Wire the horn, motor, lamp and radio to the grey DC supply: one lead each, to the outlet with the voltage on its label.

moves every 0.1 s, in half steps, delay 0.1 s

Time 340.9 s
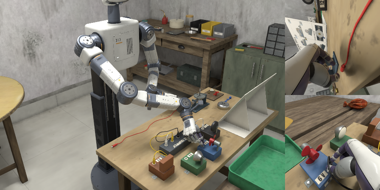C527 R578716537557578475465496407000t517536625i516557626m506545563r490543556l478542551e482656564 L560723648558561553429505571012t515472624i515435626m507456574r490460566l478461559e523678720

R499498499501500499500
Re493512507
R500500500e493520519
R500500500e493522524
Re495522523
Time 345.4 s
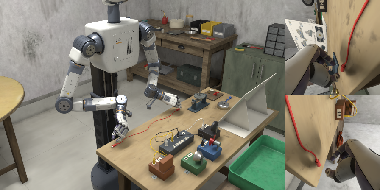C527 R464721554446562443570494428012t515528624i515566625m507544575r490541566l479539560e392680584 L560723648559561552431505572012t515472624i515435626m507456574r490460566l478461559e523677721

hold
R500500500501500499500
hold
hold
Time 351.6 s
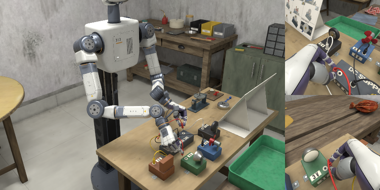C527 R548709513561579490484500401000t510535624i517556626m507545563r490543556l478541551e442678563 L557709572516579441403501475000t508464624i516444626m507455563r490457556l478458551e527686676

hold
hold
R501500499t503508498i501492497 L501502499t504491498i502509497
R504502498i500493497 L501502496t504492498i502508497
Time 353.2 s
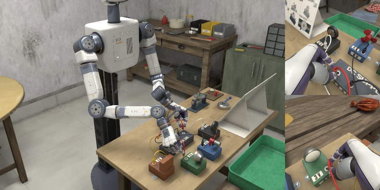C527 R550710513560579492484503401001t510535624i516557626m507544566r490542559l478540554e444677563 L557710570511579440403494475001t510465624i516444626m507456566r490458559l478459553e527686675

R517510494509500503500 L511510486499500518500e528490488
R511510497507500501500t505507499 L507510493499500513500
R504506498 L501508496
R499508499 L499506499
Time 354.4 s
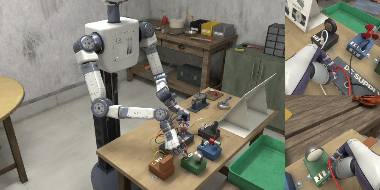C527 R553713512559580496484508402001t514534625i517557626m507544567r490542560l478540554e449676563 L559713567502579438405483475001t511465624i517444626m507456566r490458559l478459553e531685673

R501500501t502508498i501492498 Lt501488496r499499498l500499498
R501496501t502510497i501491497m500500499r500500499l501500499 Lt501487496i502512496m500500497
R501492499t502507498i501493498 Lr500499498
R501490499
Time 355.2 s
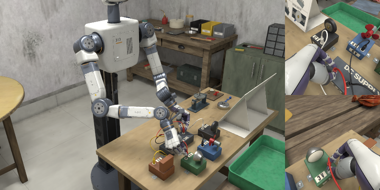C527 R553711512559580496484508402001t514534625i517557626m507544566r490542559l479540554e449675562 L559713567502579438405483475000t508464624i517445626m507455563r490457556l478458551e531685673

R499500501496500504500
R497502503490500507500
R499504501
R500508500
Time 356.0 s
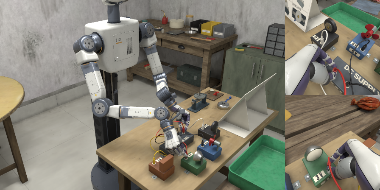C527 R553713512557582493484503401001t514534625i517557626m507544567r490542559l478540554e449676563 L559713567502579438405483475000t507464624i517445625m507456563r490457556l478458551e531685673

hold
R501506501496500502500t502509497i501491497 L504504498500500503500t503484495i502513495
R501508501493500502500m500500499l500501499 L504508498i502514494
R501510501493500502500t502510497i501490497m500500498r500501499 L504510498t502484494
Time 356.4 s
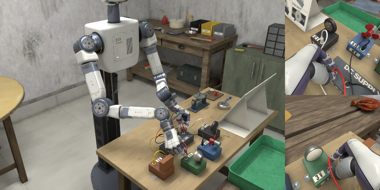C527 R553713512557582491484501401001t514535625i517557626m507544567r490542559l478540554e449676563 L559713567501579438405482475000t507464623i518446625m507456563r490457556l478458551e532685673

R501512501494500500500t501512497i501489496m500500497r500501498l500501498 L504510498
R501514501496500502500t501513496i501487495 L504510498
R501516499496500502500t502515496i502486495 L504512498500500497500t513487497
Rt502517495i503485494m500500499r500501499l500500499
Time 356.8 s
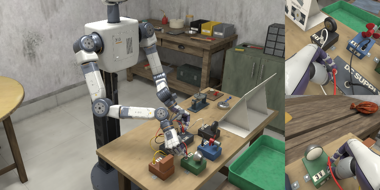C527 R553714512557582488484497401000t515535625i516556626m507545564r490542557l478542552e449676564 L559714567501579438405482475000t502460621i519449624m507456563r490457556l478458551e531685673

Rt502518494i503483494
hold
Ri502483493
Rt501518494
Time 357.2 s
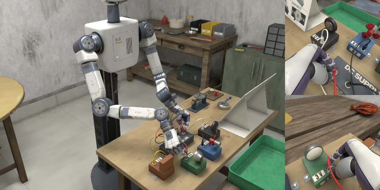C527 R553714512557581487484496401000t515535625i516556626m507545563r490543556l478541551e449676564 L559714568502578438405483476000t503461622i519449624m507456563r490457556l478458551e531685673

Lt513489498i500509496
L504510496t513490498i500507497
L506510494t513491498i500507497
Lt513491499i500506498
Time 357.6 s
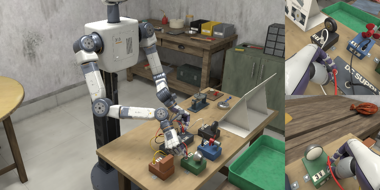C527 R553714512557581487484496401000t515535625i516556626m507545563r490543556l478541551e449676564 L559714568502578438405483476000t503462622i518449624m507456563r490457556l478458551e531685673

L506508494
L504506493
hold
L501500499t504500502i499498502m499501511r500503510l501503508
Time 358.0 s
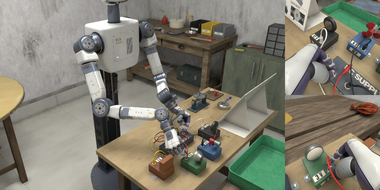C527 R553714512557581487484496401000t516535625i516556626m507545563r490543556l478541551e449676564 L560716567502579438405483475000t511459623i518451624m507456563r490457556l478458551e531685673

Lt504499502
Lt504498501
Lt503496499i500504499r500500502
Lt503494498i501507498m500500498r500499498l500499499
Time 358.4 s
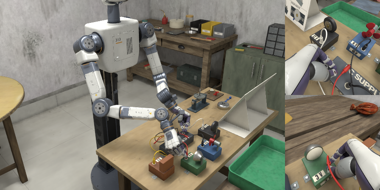C527 R553714512557581487484496401000t516535625i516556626m507545563r490543556l478541551e449676564 L560716567502579438405483475000t513460625i516448626m506457574r490460566l479461559e531685673

Li501506498m500500497r500500497l501499498
Lm500500497r500500497l501500497
R501502499500500500500 Lm500500497r500500497l500500498
Lt502495499i501504499l500499498
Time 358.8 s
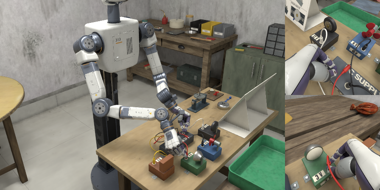C527 R553714512557581487484496401000t516535625i516556626m507545563r490543556l478541551e449676564 L560715567502579438405483475000t513459624i517449625m506457571r490460563l479461557e531685673

Lt502496499r500499498
Lm500500499
Lt502496498
Li500503499
hold
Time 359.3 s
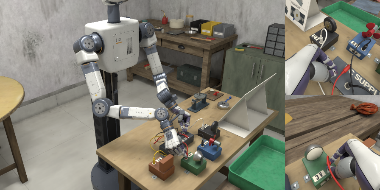C527 R553714512557581487484496401000t515535625i516556626m507545563r490543556l478541551e449677565 L560716567502579438405483475000t513460624i517450625m506457568r490459561l479460555e531685673

Rt501514496i502487496 Li501503499
R501502499501502499500t501505499i501496499
R503500500501504496500t500499500i500501500 Lt502496499
R504496501504506493500t500497500i500503500 Lt502496499i500500499
R506492500504508490500t500495499i499504499 Lt502497499m500500501r500500501l500501501
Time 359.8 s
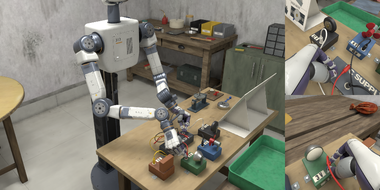C527 R553714512558581487482497402002t515534625i516557626m507545563r490543556l478541551e449677565 L560716567502579438405483475000t513461624i518451625m506457568r490459561l479460555e531685673

R506492500503506491500i499505499m500500502r500498503l501498502 Li500499500m500500502r500500502l500501502
Rt500498500m500499507r500499503l501497503
Rt500501500i500502500m499500505r500498506l501499505 Li500499500
Rm499500503r500499504l500500504
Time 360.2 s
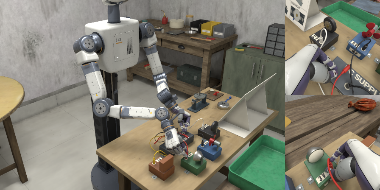C527 R554713512561578486479500402008t515530624i515562625m507544566r490542559l478539553e450677566 L560716567502579438405483475000t513462624i518451625m506457570r490459563l478461557e531685673

Rm500500502l500499503
Rm500500502r500500502l501499502
Rm500500502l501500502
Rt500505500i500496500m500500504r500499503l500501502
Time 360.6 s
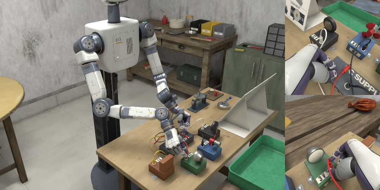C527 R554713512561578486479500402007t515531624i516563625m506544570r490541563l479538558e450677566 L560716567502579438405483475000t513462624i518451625m506457570r490459563l478461557e531685673

R497502500
R497504500t500505500i500495500l500500501
Rt499500500i501495500 Li500498500
Rt500508498i501492498
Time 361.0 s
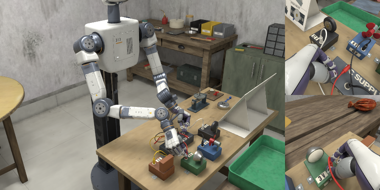C527 R554713512561578486479500402002t515535625i516560626m507544574r490540566l479539560e449677566 L560716567502579438405483475000t513462624i518451625m506457570r490459563l478461557e531685673

Rt501519493i503482493m500500497r500500498l500500498
Rt503528489i505475488r500500497l501500497
Rm500500497 Li500498500
R500502500m500500497r500500497l501501497 Lt501497498
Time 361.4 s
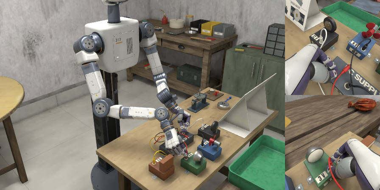C527 R554713512561578486479500402000t516536624i516557625m507544571r491540563l479539557e449677566 L560716567502579438405483475000t513462624i518451625m506457570r490459563l478461557e531685673

R500504500m500500497r500500497
R500506500m500500497l500500498 Lt501496499i500499500l501500499
R499510499m500500497r500500497l500500498 Lt501496499m500500499r500500499
Lr500500498l500499499
R497512500t502526489m500500497r500501497l500501498 Lm500500498l500499499
R497514500
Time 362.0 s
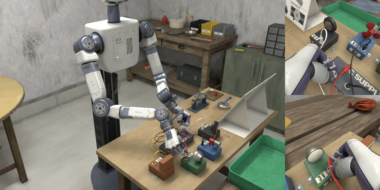C527 R554713512562578486479499402000t516536624i516557625m507544567r491540559l479540554e449677566 L560716567502579438405483475000t513462624i518452625m506456570r490459562l479460556e531685673

Rm500500497l500501498
Rm500501498r499501499
Li500498500
hold
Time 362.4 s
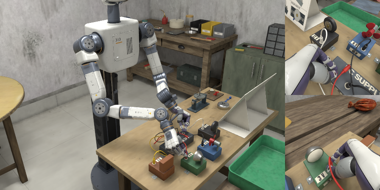C527 R553714512562577486479499402000t516537624i516557625m507545563r490541557l479541551e449677566 L560716567502579438405483475000t513462624i518452625m506457568r490459561l479460555e531685673

Rr500502499l500501500
R500514500500500503500
R500516500496500504500
R501518501493500504500
R501520501494502503500
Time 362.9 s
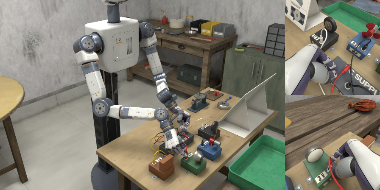C527 R554714512561578485479498402000t517537624i516557625m507545563r490543556l478542551e449677566 L560715567502579438405483475000t513462624i518452625m506457568r490459561l479460555e531685673

R500520500497502503500
hold
hold
R497520500500500503500 Lt501497498i501497500
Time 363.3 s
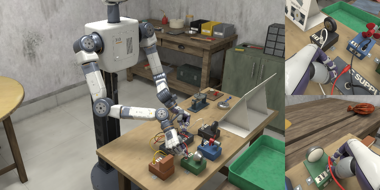C527 R554714512561577482478494403000t517537624i516557625m507545563r490543556l478542551e450678567 L560715567502579438405483475000t513462624i518452625m506457568r490459561l479460555e531685673

Li501497500
R497520500497500503500 Li500497500
Li500497500
Li500497500
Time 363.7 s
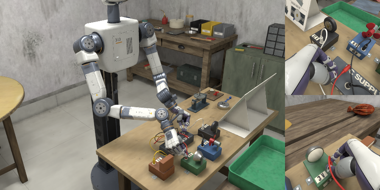C527 R554714512561577481479493403000t518537624i516557625m507545563r490543556l478542551e450678567 L560715567502579438405483475000t513462623i519452625m506457568r490459561l479460555e531685673

Li500497500
hold
Li500498500
hold
R499520501500500503500
R499522501499500504500
R499522501499500504500
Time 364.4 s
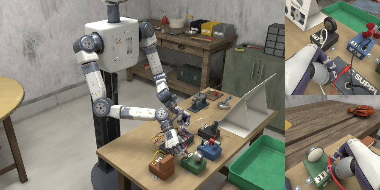C527 R554715513560577480479491403000t518537624i516557625m507545563r490543556l478542551e450678567 L560715567502579438405483475000t513462623i519452625m506457568r490459561l479460555e531685673

R500516500497500503500
hold
hold
R500516500500502503500 Lt501496499
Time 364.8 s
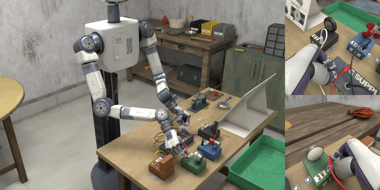C527 R554715513560577478479489403000t518537624i516557625m507545563r490543556l478542551e450678568 L560715567502579438405483475000t513462623i519452625m506457568r490459561l479460555e531685673

hold
hold
R499508499504500501500
R499500499506500500500
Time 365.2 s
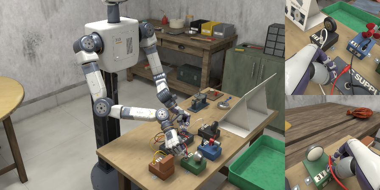C527 R554715513559577477478488403000t518537624i516558625m507545563r490543556l478542551e450678568 L560715567502579438405483475000t513462623i519452625m506457568r490459561l479460555e531685673

R500492497507500498500
R500488497507500498500
R499486499
hold
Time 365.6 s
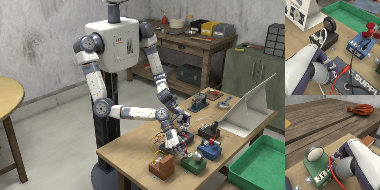C527 R554714513560578481478493403000t516537624i516557625m507545563r490543556l478542551e450678568 L560716567502579438405483475000t513462623i519452625m506457568r490459561l479460555e531685673

R500490500
hold
hold
Rt503524490i505476489 Lt501497499i500497500
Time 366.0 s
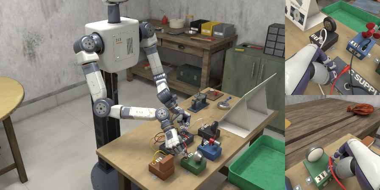C527 R554714513560578482478494403000t515537624i516557625m507545563r490543556l478542551e450678568 L560716567502579438405483475000t513462623i519452625m506457568r490459561l479460555e531685673

Rt502514494i503486494m500500502r500498502l500500501 Lt501502500i500492501m500500502r500500501l500501501
Rt501499499i500501499m500500505r500498506l500499504 Lt500509501i499485502m500500505r500501503l500501503
Rt500492500i499508500m500499506r500498509l501496506 Lt501511501i499481502m500500506r500502503l500501504
Rt501492500i499509500l501498506 Lt500508501i498487500r500501503
